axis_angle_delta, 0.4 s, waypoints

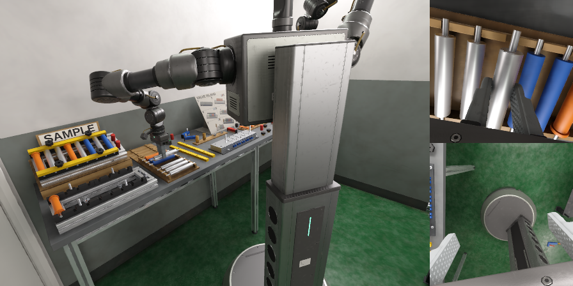R 317 -283 422, 0 0 -100, -62 -78 0, 110. L 384 455 74, 0 0 -100, 89 45 0, 24. Base. Camera -654 419 525, 90 -21 -38, -26 -96 -7

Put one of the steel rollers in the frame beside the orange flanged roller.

right position: -0.1 0.0 0.0
left position: -4.1 6.5 7.7; rotation: -0.01 0.03 -1.00 15.7; gripper: 1.4
base: 0.0 0.0 0.0
